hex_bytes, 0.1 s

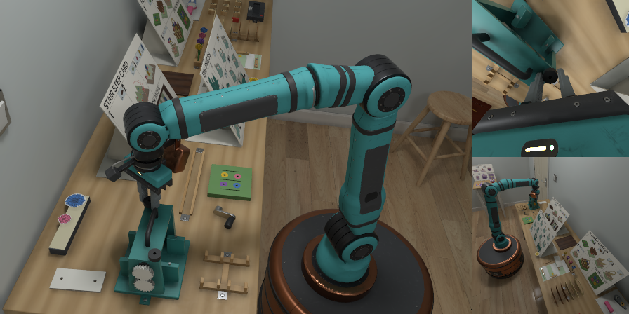R -139 822 750, 0 100 0, -79 0 62, 29. Camera 1783, 6 66 75, 100 -9 0

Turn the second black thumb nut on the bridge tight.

8008008008047FF7F29DB
